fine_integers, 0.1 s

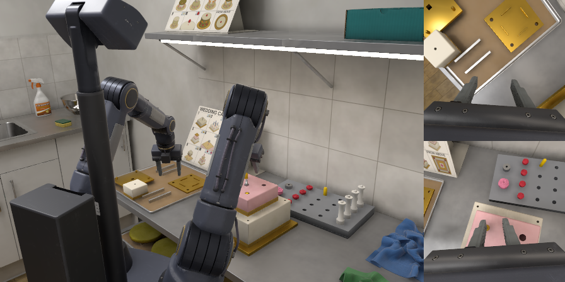R 582 -92 203, 50 0 -87, 0 -100 0, 30. L 545 241 141, 23 11 -97, 43 -90 0, 64. Base. Camera -573 -590 749, 82 47 -33, 48 -87 -3
58233,-9211,20273,-30320,-38,-8117,3045,54536,24093,14126,-29798,-6808,-3852,6430,0,0,0

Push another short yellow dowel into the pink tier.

58214,-9146,19294,-30328,-33,-8119,3045,54555,24129,14104,-29803,-6810,-3845,6430,5,17,1
